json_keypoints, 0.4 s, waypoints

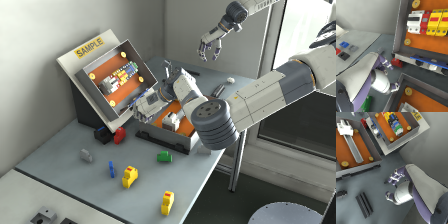R 590 -125 179, 0 -1 -100, 77 64 -1, 26, tips 15 26 124, 24 67 125, 7 67 125, -10 40 66, -22 39 59. L 612 312 116, 32 -21 -92, -57 -82 -1, 25, tips 16 -19 124, 15 -75 126, 6 -44 74, -10 -40 66, -21 -39 59. Base. Camera -18 1062 837, 46 -66 -59, -82 -57 0
{"right": {"points": [589.9, -124.5, 299.0, 571.8, -139.9, 179.1, 607.4, -110.3, 178.8], "thumb": [14.7, 25.9, 124.1], "index": [23.6, 67.3, 125.4], "middle": [6.5, 67.2, 125.4], "ring": [-9.7, 40.1, 65.8], "little": [-21.7, 39.4, 59.5]}, "left": {"points": [573.8, 337.3, 227.0, 599.2, 293.7, 115.8, 624.7, 330.8, 116.2], "thumb": [15.5, -19.2, 124.0], "index": [15.3, -74.5, 125.6], "middle": [6.4, -43.8, 74.2], "ring": [-10.3, -40.3, 65.9], "little": [-21.1, -39.4, 59.3]}, "base": [0.0, 0.0, 0.000]}

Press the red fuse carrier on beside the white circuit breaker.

{"right": {"points": [590.3, -124.6, 298.4, 572.2, -139.9, 178.6, 607.7, -110.5, 178.3], "thumb": [14.5, 26.1, 124.4], "middle": [6.6, 67.4, 125.5], "ring": [-9.8, 40.1, 65.6], "little": [-21.3, 39.4, 58.9]}, "left": {"points": [598.7, 356.7, 210.7, 641.9, 327.5, 100.3, 649.1, 371.5, 100.5], "thumb": [15.6, -19.1, 124.0], "index": [15.3, -74.4, 125.6], "middle": [6.4, -43.9, 74.3], "ring": [-10.4, -40.7, 65.4], "little": [-20.8, -39.6, 59.2]}}
